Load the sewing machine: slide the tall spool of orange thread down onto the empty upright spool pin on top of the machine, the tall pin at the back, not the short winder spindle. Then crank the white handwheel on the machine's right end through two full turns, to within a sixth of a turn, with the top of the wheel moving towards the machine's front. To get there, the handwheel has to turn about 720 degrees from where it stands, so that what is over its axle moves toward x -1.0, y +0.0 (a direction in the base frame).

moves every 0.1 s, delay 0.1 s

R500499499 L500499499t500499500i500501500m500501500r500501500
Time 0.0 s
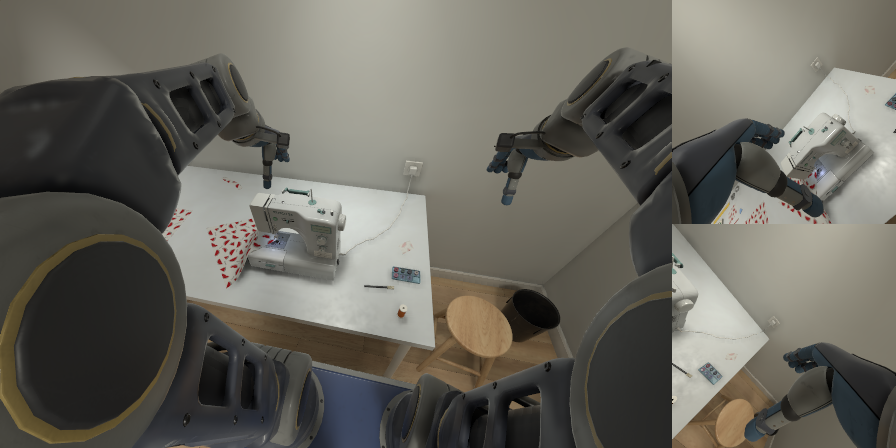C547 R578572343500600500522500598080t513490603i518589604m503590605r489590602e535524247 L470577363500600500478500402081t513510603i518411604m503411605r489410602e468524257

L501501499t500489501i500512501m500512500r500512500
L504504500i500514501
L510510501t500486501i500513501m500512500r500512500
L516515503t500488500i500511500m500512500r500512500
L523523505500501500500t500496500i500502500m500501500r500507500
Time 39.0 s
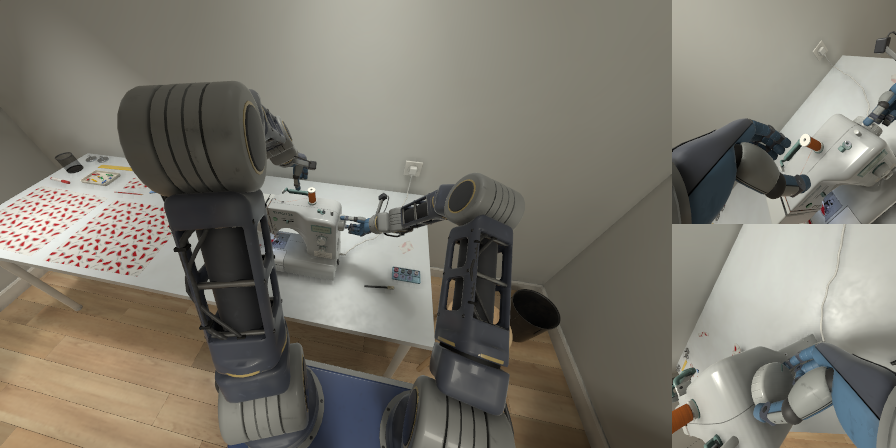C547 R509663407403500523508593536035t513506605i513571605m505537555r491535549e569578333 L476613402500600500478500402042t513488605i517434606m503433605r489433602e469530304

R499499498523500495500e531522494
R498499498523499495500e512513499
R498499499523499495500e496505504
R498499499523500495500
R499500499524500495500
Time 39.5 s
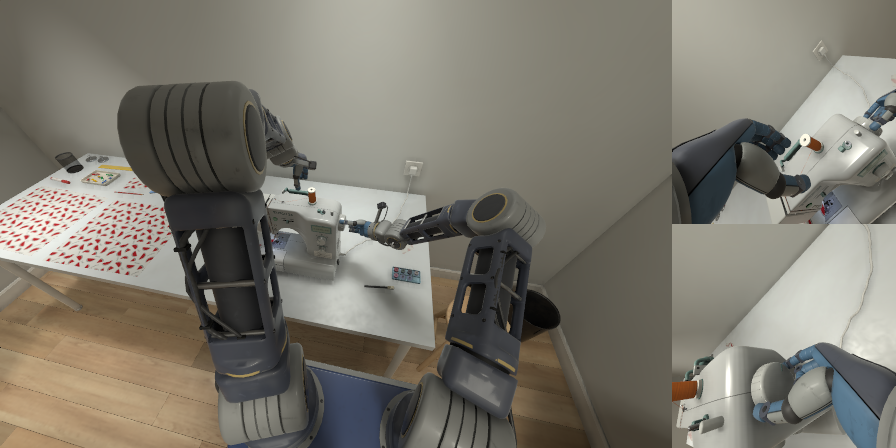C547 R509663407403500522516570570035t514506605i513571605m505537553r491536547e580586331 L476613402500600500478500402042t513488605i517434606m503433605r489433602e469530304

R499500499532500494500
R499500499543499491500
R499500499550500489500t499523497m500501499
R499500500551500489500
R499500500551500489500t498522497
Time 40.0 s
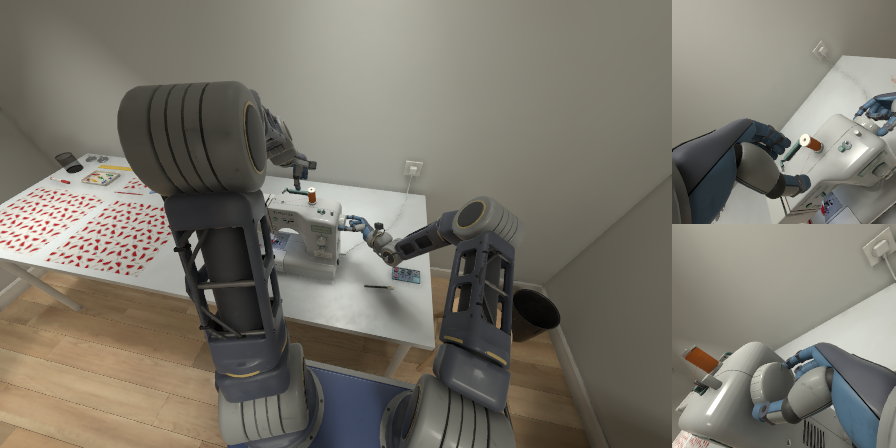C547 R509663407402500522522511597035t515506605i513570605m505537553r491536547e577595336 L476613402500600500478500402042t513488605i517434606m503433605r489433602e469530304

R499500499552500489500
R499500499551500490500
R499500499550499490500t497520498i501484498
R499501499540499492500t498509500i500493500
R499501499527500494500t500499500i500501500
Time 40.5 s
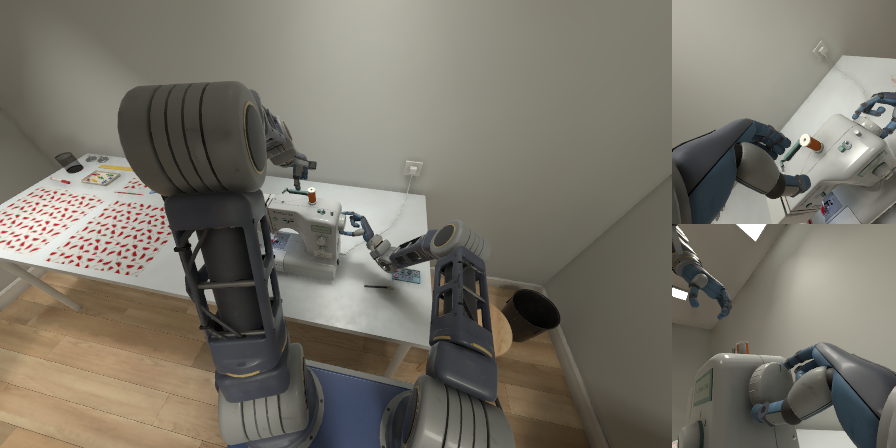C547 R509662407403500523515427567037t516504605i514569606m505538552r491536547e572617340 L476613402500600500478500402042t513488605i517434606m503433605r489433602e469530304

R499500499514500497500t499497500i500502500
R499500499506499498500t498495500i500504500
Rt497488499i499514499m500499504r500499503
Rt498492500i499514499m500498506r500498505
Rt498497500i499508499m500499507r500498505
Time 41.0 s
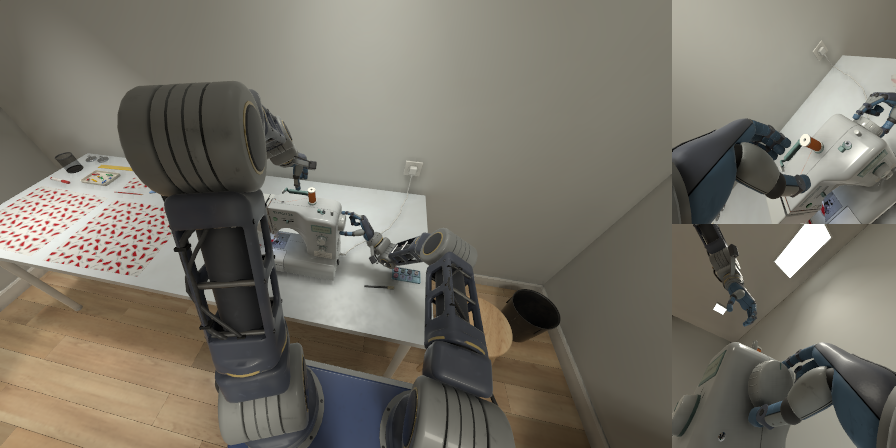C547 R509663407403500523510412546046t515498605i514576606m505538553r491535548e569623340 L476613402500600500478500402042t513488605i517434606m503433605r489433602e469530304

Rm500500505r500499505
R501499498m500500504
R506499497r500500503
R514499496
R524499494
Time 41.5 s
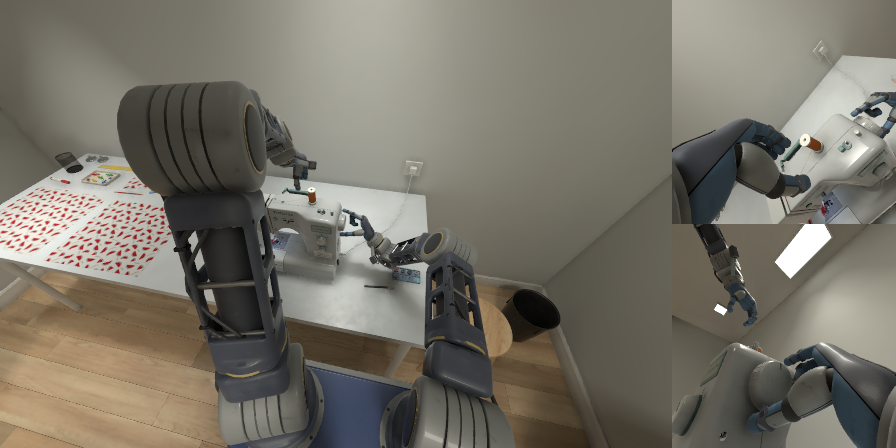C547 R510663406403500522510412546052t513495605i513584605m505536561r491533555e569623340 L476613402500600500478500402042t513488605i517434606m503433605r489433602e469530304

R531499493
R534499492
R531499493
R523499494
R513499496
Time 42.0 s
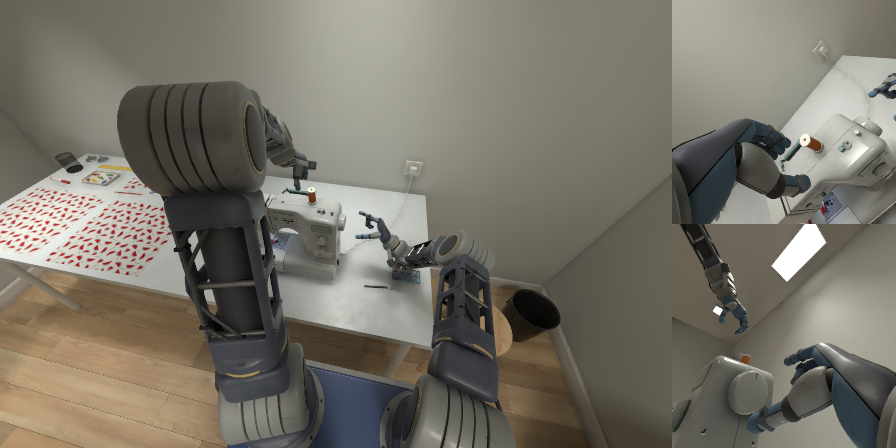C547 R525663403403500522510412546052t513495605i513584605m505536562r491533556e578622337 L476613402500600500478500402042t513488605i517434606m503433605r489433602e469530304

hold
hold
hold
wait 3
R499498499
hold
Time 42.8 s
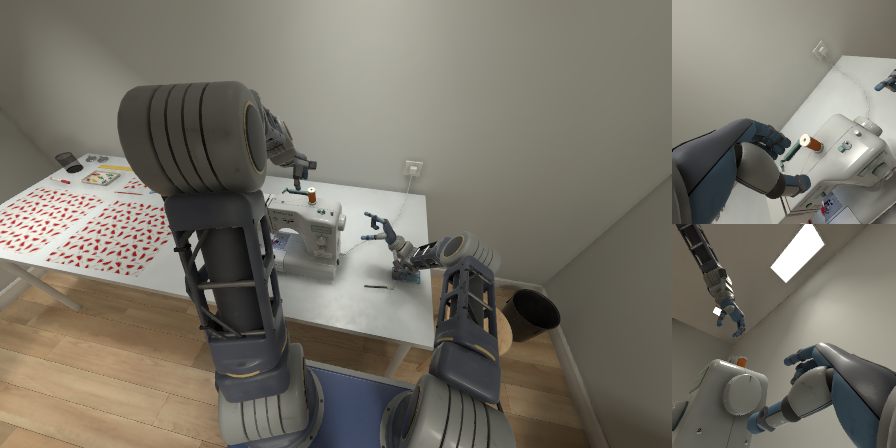C547 R528663402402500522510412546052t513495605i513584605m505536562r491533556e580622336 L476613402500600500478500402042t513488605i517434606m503433605r489433602e469530304

hold
hold
hold
hold
hold
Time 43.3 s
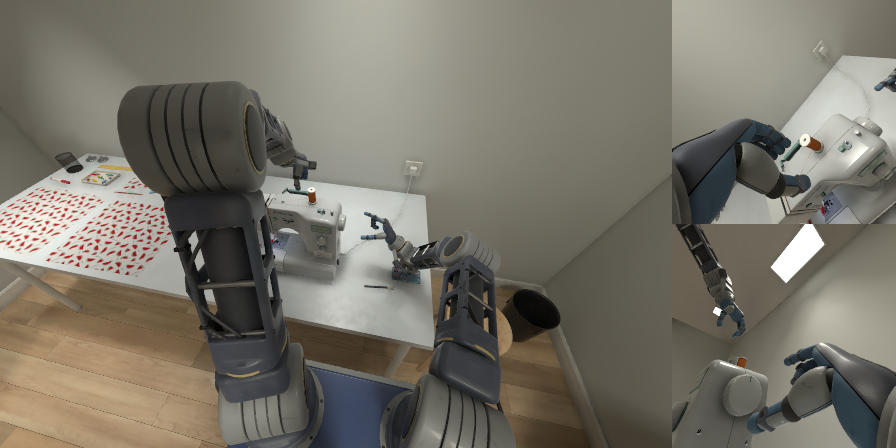C547 R528663402402500522510412546052t513495605i513584605m505536562r491533556e580622336 L476613402500600500478500402042t513488605i517434606m503433605r489433602e469530304

hold
hold
hold
hold
hold
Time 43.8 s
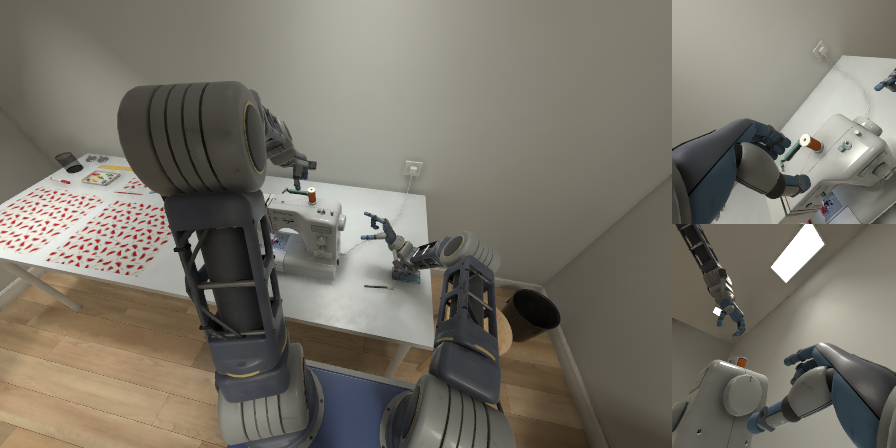C547 R528663402402500522510412546052t513495605i513584605m505536562r491533556e580622336 L476613402500600500478500402042t513488605i517434606m503433605r489433602e469530304

done
